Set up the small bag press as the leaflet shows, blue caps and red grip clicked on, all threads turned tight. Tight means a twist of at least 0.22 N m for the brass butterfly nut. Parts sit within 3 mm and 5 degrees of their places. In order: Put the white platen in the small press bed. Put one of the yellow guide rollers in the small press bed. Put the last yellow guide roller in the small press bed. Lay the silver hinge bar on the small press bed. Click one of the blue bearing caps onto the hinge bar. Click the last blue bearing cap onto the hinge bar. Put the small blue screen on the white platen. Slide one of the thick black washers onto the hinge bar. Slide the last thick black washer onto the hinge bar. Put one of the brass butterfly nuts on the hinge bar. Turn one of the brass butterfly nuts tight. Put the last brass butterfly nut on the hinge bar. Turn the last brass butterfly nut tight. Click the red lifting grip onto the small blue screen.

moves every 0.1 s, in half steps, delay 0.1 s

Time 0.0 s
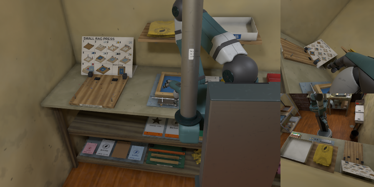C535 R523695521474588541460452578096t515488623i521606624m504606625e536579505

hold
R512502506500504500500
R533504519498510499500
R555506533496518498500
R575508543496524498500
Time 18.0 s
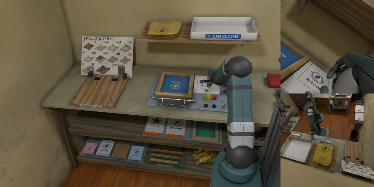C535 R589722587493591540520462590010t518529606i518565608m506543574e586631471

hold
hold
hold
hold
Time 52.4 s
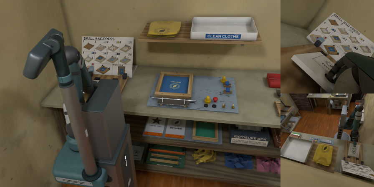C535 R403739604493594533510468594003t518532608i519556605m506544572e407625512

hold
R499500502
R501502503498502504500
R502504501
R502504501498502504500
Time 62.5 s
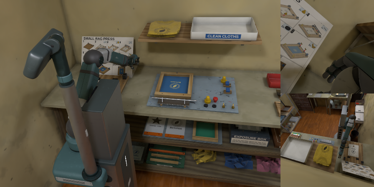C535 R473719654510590542543458580034t515522624i521572626m504571625e429643535

hold
hold
B498500500
B493500500
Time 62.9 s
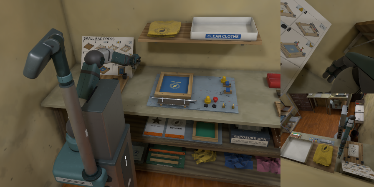C535 R474719654510590541543458580035t515522624i521572626m504572625e430643536

B486500500
B478500500
B471500499
B464500499
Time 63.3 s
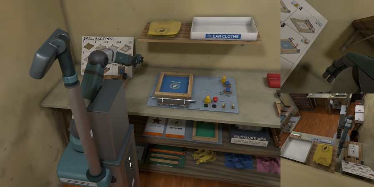C535 R480719653510590542543458580035t515522624i521572626m504572625e435643534

B458500499
B451500499
B445500498
B440500498
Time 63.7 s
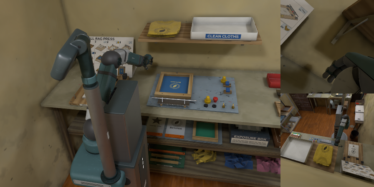C535 R499719649510590542543458580035t515522624i521572626m504572625e451643531

B437500499
B433500499
B430500499
R502500501 B427500499
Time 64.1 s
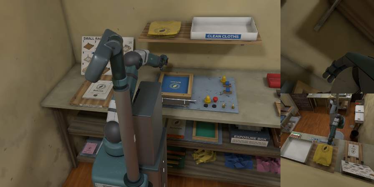C535 R526719642511590541543458580035t515522624i521572626m504572625e477643525

B426500499
B425500498
B425500498
B426500498
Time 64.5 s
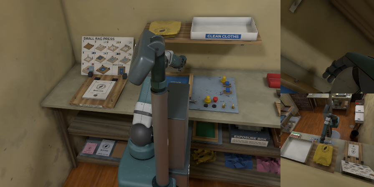C535 R557719635511590541544458580035t515522624i521572626m504572625e508644518

B428500499
B431500499
B434500499
B438500499
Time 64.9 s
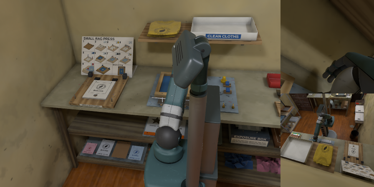C535 R587719628511590541544458580035t515522624i521572626m504572625e538644511

B443500499
B448500499
B454500499
B460500499
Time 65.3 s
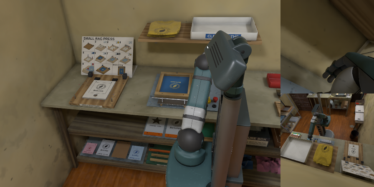C535 R610719623511590541544458580035t515522624i521572626m504572625e562644505

B467500499
B474500499
B481500500
B489500500
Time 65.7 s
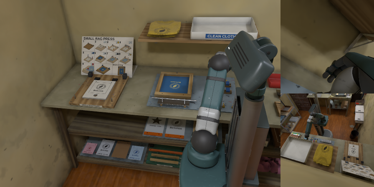C535 R624719619511590541544458579035t515522624i521572626m504572625e576644502

hold
hold
R498520512494500503500
R501542523487500507500
